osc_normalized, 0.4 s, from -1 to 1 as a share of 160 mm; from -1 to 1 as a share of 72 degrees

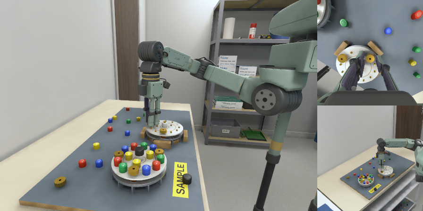R 651 12 84, 0 0 -100, 70 -71 0, 31. Base. Camera 542 596 315, 13 -95 -28, -99 -14 2

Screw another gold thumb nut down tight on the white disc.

[0.000, 0.000, 0.000, 0.001, 0.000, -0.003, 1.00, 0.000, 0.000, 0.000]
